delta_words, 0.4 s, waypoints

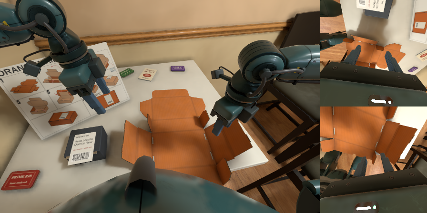R 182 337 231, 0 100 0, 81 0 58, 40. L -162 269 279, 17 99 3, -10 -1 99, 70. Base. Head -6 47. Camera 528, 0 73 68, 100 0 0

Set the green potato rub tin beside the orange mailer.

R left 1 down 1 away 1 L cw 1 B500499494 E501500
